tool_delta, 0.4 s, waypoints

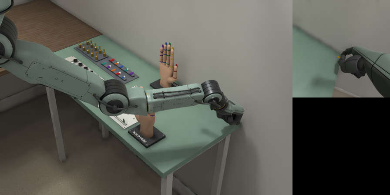R 318 1037 1178, 0 100 0, 84 0 54, 0, tips 41 93 113, 37 132 145, 7 48 77, -13 45 71. Base. Camera 1066, 0 60 80, 100 0 0

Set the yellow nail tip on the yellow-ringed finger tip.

R500501510499500500500t501500500i500500500m500500500r500499500 B500500500
